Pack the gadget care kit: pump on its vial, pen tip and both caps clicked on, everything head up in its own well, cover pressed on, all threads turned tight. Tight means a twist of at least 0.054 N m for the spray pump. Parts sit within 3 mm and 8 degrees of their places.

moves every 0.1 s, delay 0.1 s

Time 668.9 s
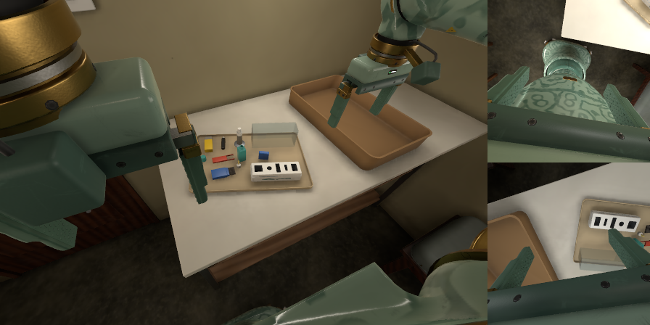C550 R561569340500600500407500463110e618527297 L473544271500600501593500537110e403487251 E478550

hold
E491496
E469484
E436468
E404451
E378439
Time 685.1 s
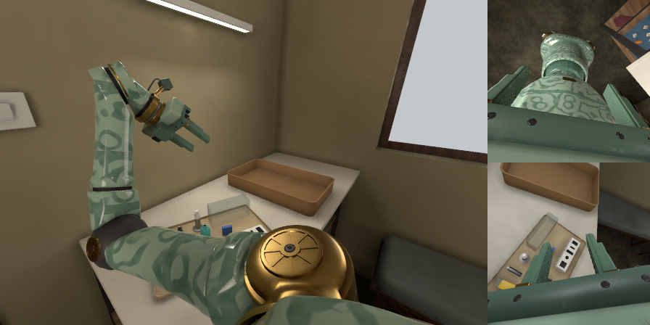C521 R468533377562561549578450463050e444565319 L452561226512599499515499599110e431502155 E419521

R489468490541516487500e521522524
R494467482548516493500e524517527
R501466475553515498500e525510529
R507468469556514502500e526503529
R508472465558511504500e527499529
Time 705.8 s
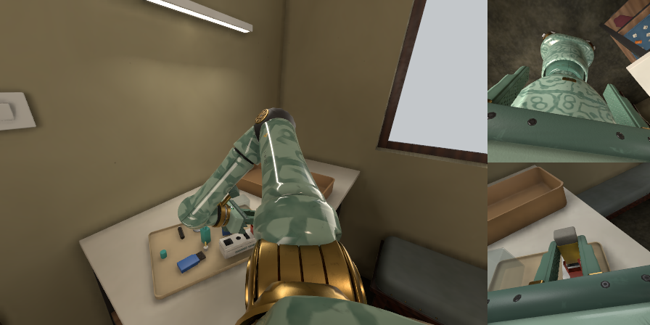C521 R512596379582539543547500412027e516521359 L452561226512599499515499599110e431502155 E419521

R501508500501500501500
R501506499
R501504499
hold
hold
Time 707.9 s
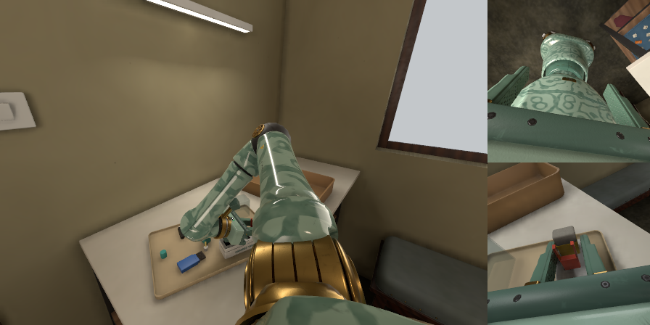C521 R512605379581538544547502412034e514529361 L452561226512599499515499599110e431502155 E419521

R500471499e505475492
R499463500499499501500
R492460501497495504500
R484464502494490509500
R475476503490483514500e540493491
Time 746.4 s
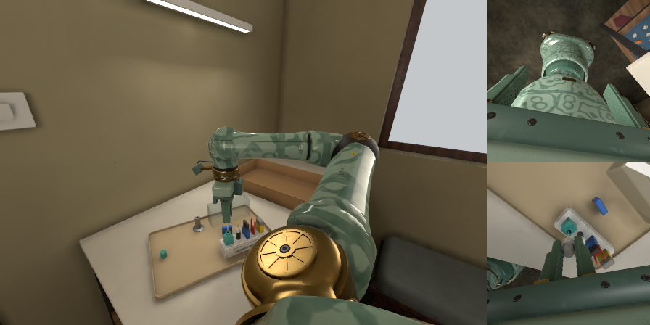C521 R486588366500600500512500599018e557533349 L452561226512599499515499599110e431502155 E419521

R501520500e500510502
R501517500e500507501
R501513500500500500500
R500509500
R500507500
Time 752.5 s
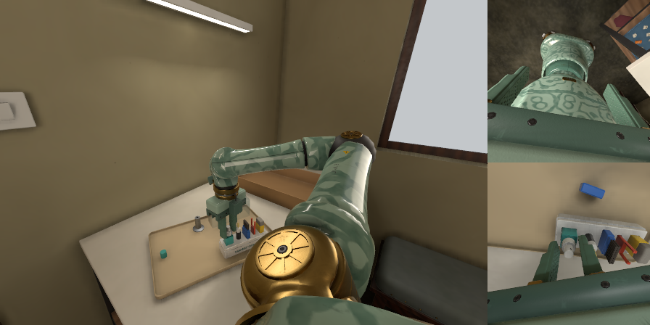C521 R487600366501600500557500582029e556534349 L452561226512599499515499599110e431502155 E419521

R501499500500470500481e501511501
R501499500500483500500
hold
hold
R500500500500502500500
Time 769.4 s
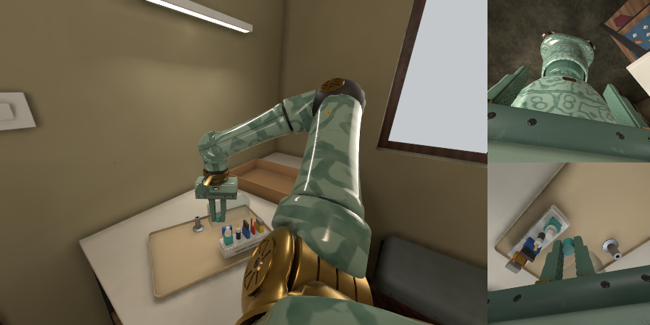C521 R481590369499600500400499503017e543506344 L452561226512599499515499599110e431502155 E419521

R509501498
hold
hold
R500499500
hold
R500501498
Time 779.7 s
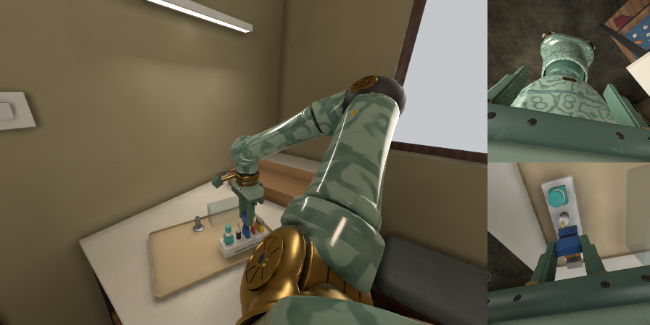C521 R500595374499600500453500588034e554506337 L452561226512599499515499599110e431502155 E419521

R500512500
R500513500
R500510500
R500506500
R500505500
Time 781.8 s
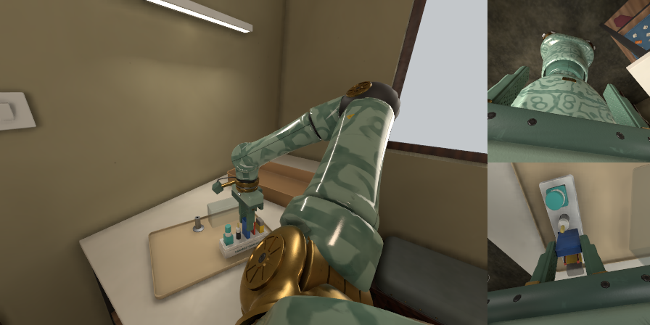C521 R500599374499600500453500588034e553508339 L452561226512599499515499599110e431502155 E419521

hold
R500500500500500501510
R500500500500500501507
R501500500500500500500
hold
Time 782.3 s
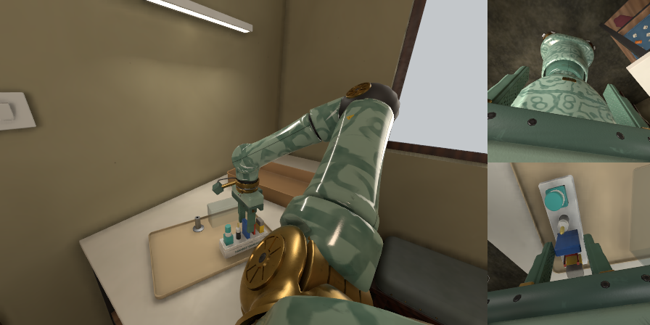C521 R500600374499600499453500588042e553509339 L452561226512599499515499599110e431502155 E419521

hold
R500499499
hold
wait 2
R500493500
R500484501
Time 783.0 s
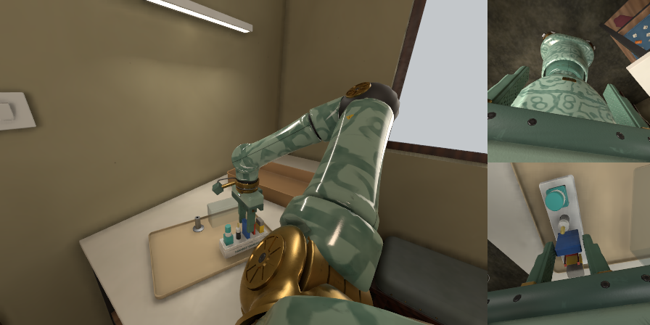C521 R500600374499600499453500588041e553509339 L452561226512599499515499599110e431502155 E419521

R498473505
R495467510500500500507
R487471522e488497506
R480482534500500499513e479506519
R475496543e471515529
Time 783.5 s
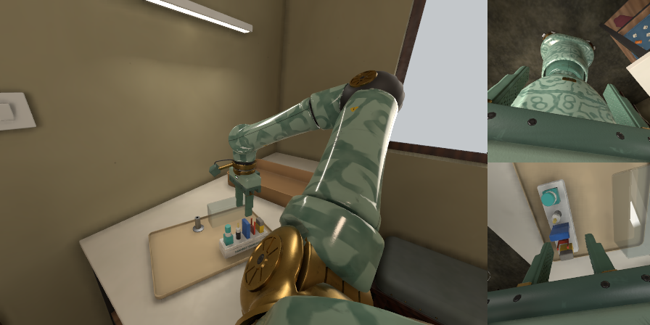C521 R497586379499600500453500588048e551505338 L452561226512599499515499599110e431502156 E419521

R473508547500500500505e467523533
R475519544501500500500e469528531
R478524538e472531527
R485522525
R493517513
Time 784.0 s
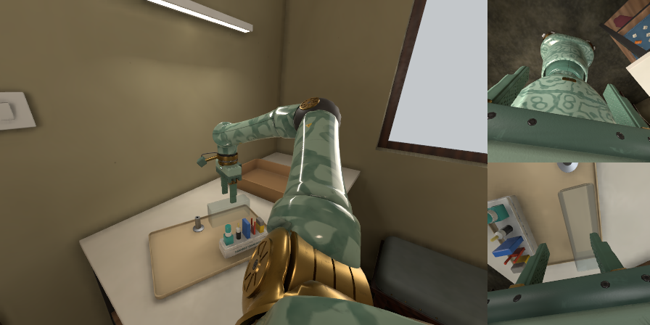C521 R484591401500600499453501588061e535517354 L452561226511599499515499599110e431502155 E419521

R498509506
R500503502
hold
hold
R500504499
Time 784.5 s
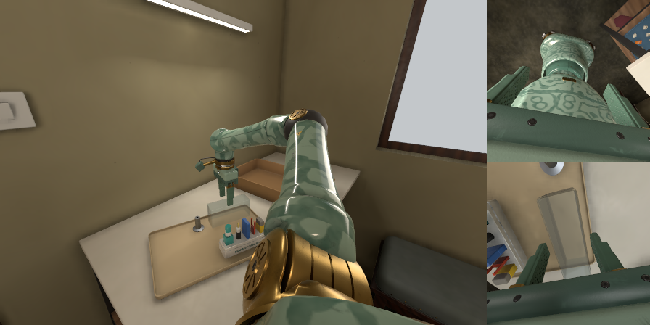C521 R482596405500600500453500588061e532521356 L452561226512599499515499599110e431502155 E419521

R500509499500501500500
R500514499
R500516499
R500513500501500500500
R500508500
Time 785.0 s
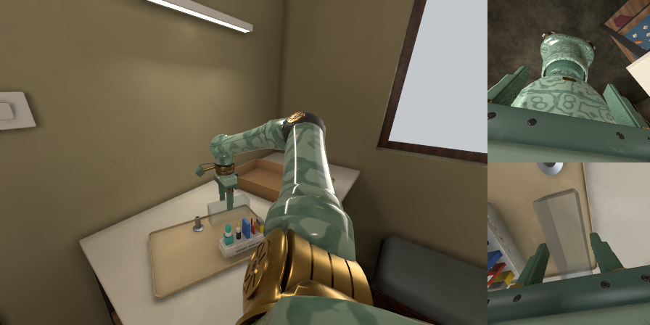C521 R482601405500600500454500589061e532523357 L452561226512599499515499599110e431502155 E419521

R500504500
hold
hold
R501499499500500500482
hold
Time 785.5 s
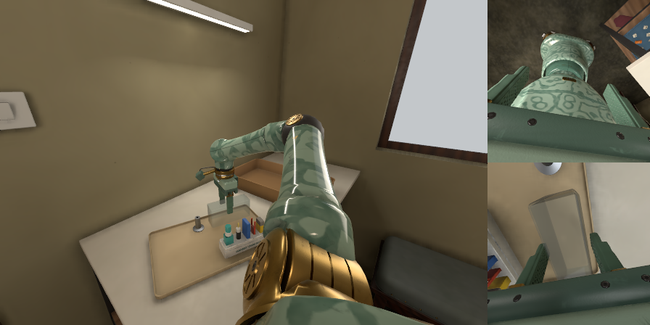C521 R482604405500600500453500589061e531524358 L452561226512599499515499599110e431502155 E419521

hold
R500499500
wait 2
R503488493
R507475484
R513459472
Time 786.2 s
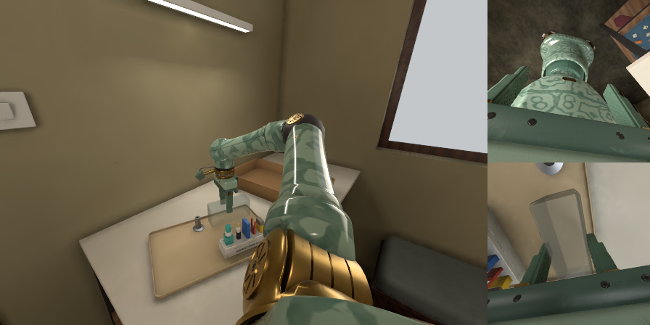C521 R482602403500600500453500588052e532522357 L452561226512599499515499599110e431502155 E419521

R517450463e525462471
R519452457e528463466
R520463455499500499500e526469465
R519478457e524478468
R517490461e524490475
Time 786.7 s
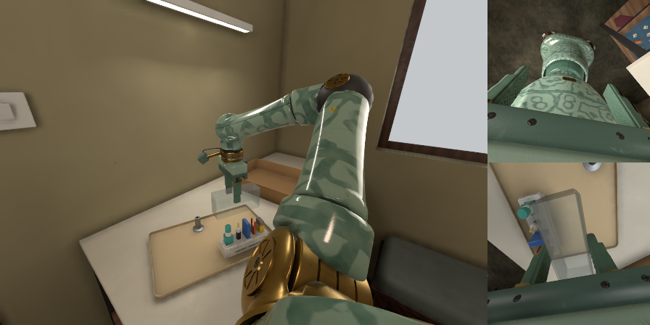C521 R490580384500600502454498589052e545504341 L452561226512599499515499599110e431502155 E419521

R513499472e520500486
R508503484e513505495
R503503493
R501501498
hold
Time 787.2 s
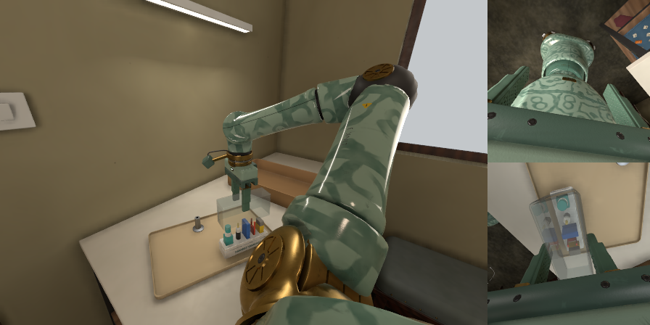C521 R496579371500600501454500589052e554502334 L452561226512599499515499599110e431502155 E419521

hold
R500502499
R500506499
R500513499
R500520499500500501500
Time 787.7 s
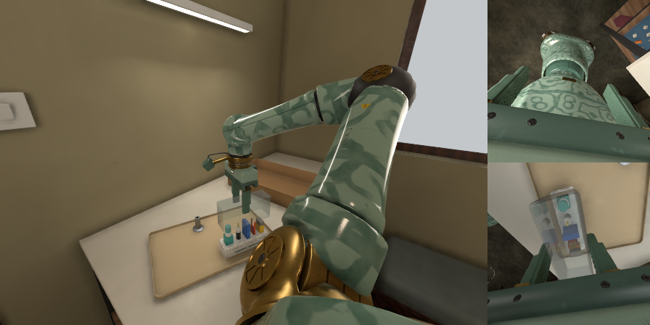C521 R496581371501600501454500589052e554503334 L452561226512599499515499599110e431502155 E419521

R500524500
R500524500e500512509
R500520499
R500514499
R501510499
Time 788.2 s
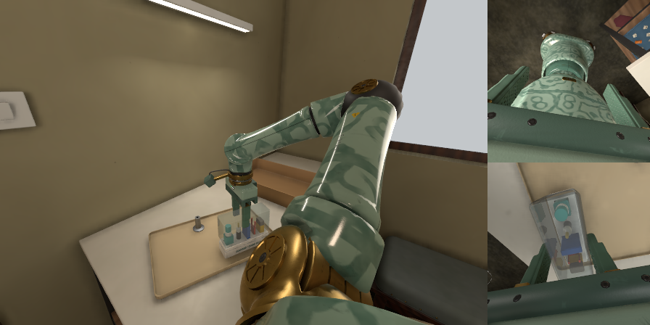C521 R496593371500600500454500589052e554508338 L452561226512599499515499599110e431502155 E419521

R501507500
R501505500
R500503500
hold
hold
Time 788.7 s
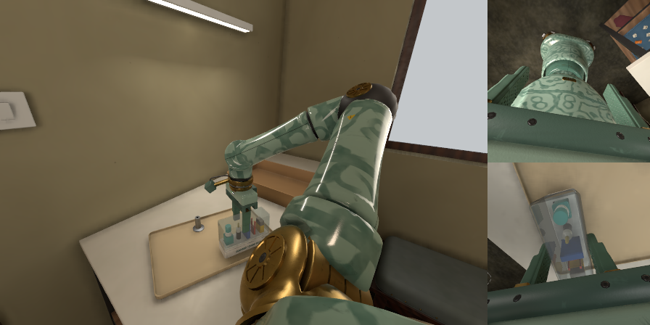C521 R496596371500600501454500589052e553509340 L452561226512599499515499599110e431502155 E419521

hold
R501501500
R501502500
R500504499
R500506499
R500507500
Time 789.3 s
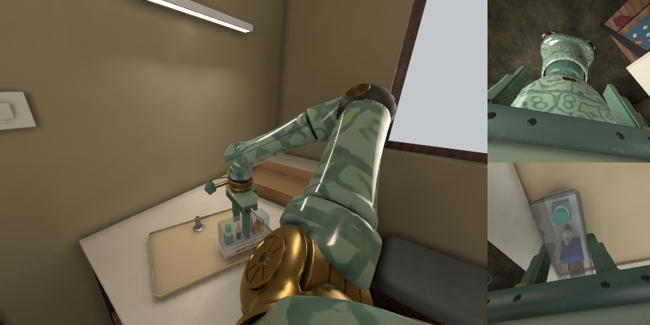C521 R496598371500600501454500589052e553509340 L452561226512599499515499599110e431502155 E419521

R500510500
R500512500
R500512500
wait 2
R500510500
R500507500
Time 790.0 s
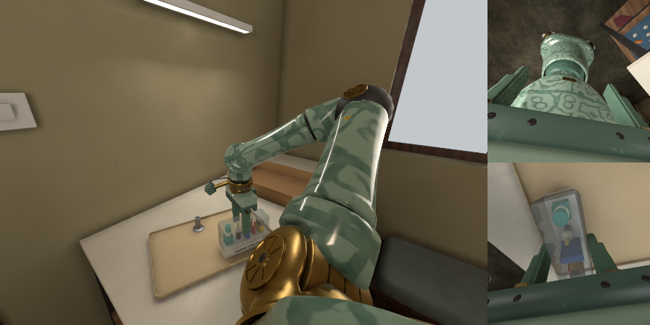C521 R496598372500600501454499589052e552510342 L452561226512599499515499599110e431502156 E419521

R500503500e503503501
R500498499
R500495499
R500493500
R501494500
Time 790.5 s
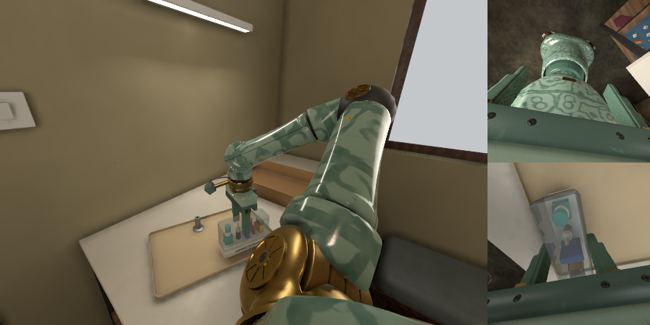C521 R496597371500600500454500589052e553510340 L452561226512599499515499599110e431502155 E419521

hold
hold
hold
R500500500
R500502500
R500503500
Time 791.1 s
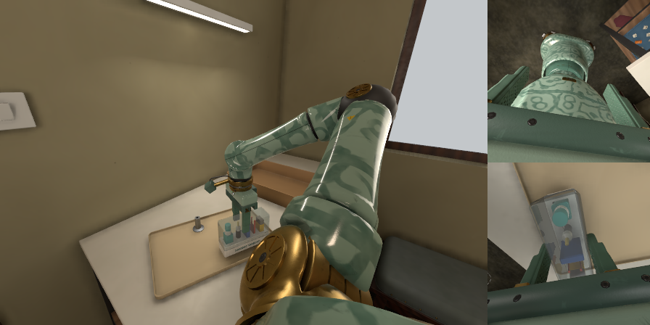C521 R496597371500600500454500589052e553509340 L452561226512599499515499599110e431502155 E419521

R501502499
R501501499
R501500500500500500510
R501500500500500500507
hold
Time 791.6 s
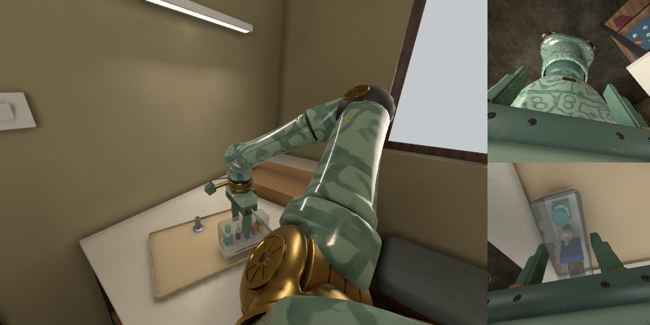C521 R496598371500600501454500589060e553510341 L452561226512599499515499599110e431502155 E419521

hold
hold
R500499500
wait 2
R500493499500500500503
R501485500500500500509
R503473504e504493491
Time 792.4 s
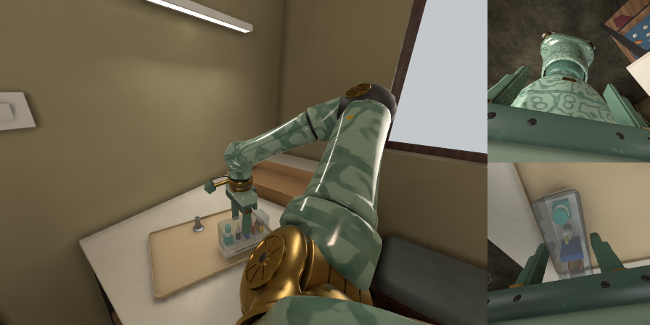C521 R496596371500600501454499589068e553509340 L452561226512599499515499599110e431502155 E419521

R505464510500500500505e505491489
R508460518e503491490
R511462525e500493494
R513469529e498497499
R513476529500500500503e498503504
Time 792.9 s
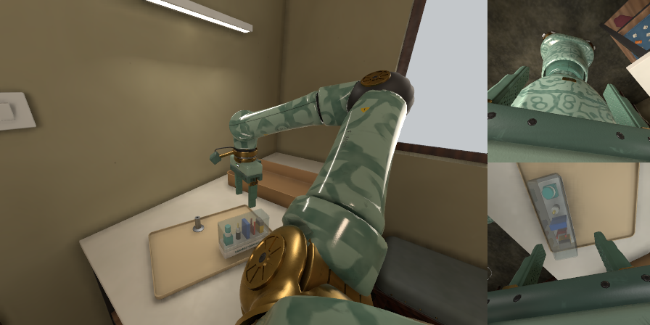C521 R500577380500600501454499589073e555505335 L452561226512599499515499599110e431502155 E419521

R510484523e499505505
R507490515e498503504
R504495507e498501502
hold
hold
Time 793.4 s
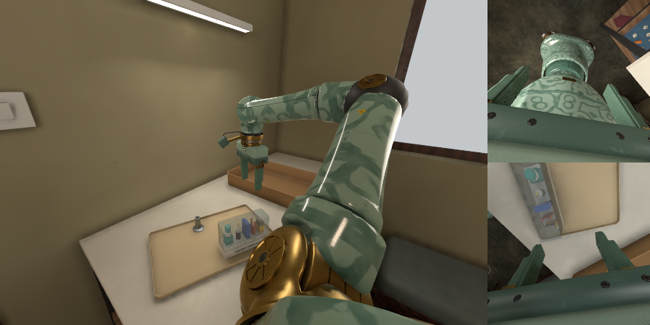C521 R504570389500600500454499589076e554506337 L452561226512599499515499599110e431502155 E419521

hold
hold
hold
hold
hold
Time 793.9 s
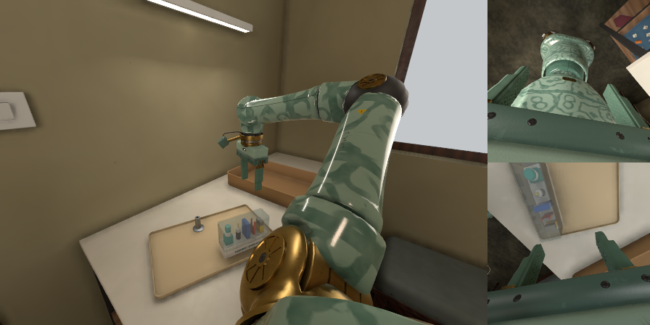C521 R504570389500600501454499589076e554506337 L452561226512599499515499599110e431502155 E419521

hold
hold
hold
hold
hold
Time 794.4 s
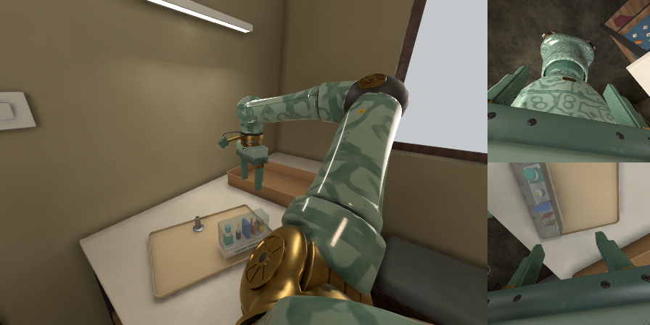C521 R504570389500600501454499589076e554506337 L452561226512599499515499599110e431502155 E419521

done
